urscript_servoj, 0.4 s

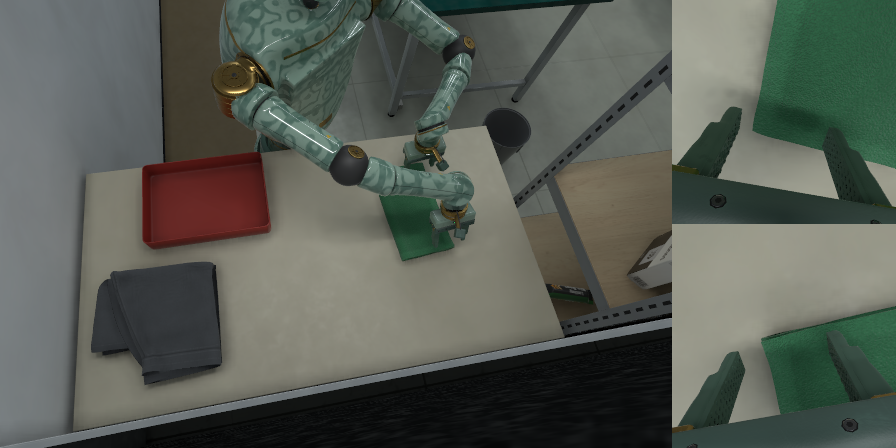R joints 96 -3 -113 44 -117 75 -112, 673 -45 59, 33 -11 -94, -56 -82 -10, 70. L joints 76 25 -81 104 105 -121 82, 462 94 56, 5 8 -100, -57 -82 -10, 70. Torso joints 274. Base. Camera 642 -598 1136, -21 32 -93, 75 66 6
servoj([1.6814, -0.0523, -1.9753, 0.7742, -2.0489, 1.3154, -1.9608]) # right
rq_move(92) # right
servoj([1.3243, 0.4438, -1.4070, 1.8105, 1.8393, -2.1035, 1.4304]) # left
rq_move(93) # left
set_torso([0.274])
set_base([0.000, 0.000, 0.0000])

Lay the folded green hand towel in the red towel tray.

servoj([1.6690, -0.0588, -2.0261, 0.7757, -2.0552, 1.3707, -1.9885]) # right
servoj([1.2568, 0.4255, -1.3761, 1.7877, 1.8023, -2.0255, 1.3726]) # left
set_base([0.000, 0.000, 0.0002])
